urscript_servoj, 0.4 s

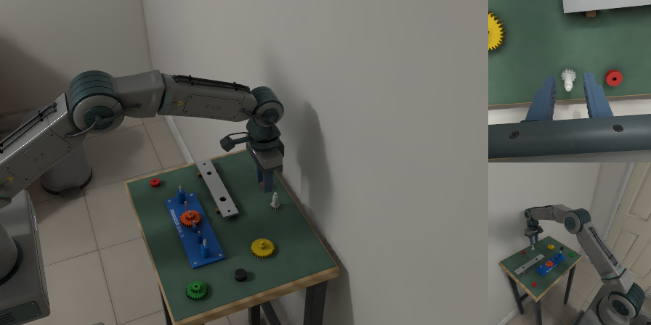R joints 7 51 5 61 -4 68 -3, 716 -51 93, 0 0 -100, 0 100 0, 31. Torso joints 499. Base. Camera 333 -948 1014, 26 70 -66, 93 -37 -2
servoj([0.1175, 0.8838, 0.0813, 1.0692, -0.0698, 1.1880, -0.0439])
rq_move(184)
set_torso([0.499])
set_base([0.000, 0.000, 0.0000])

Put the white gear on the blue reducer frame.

servoj([0.1120, 1.0030, 0.0778, 0.8882, -0.0721, 1.2417, -0.0501])
rq_move(185)
set_base([0.000, 0.000, -0.0003])
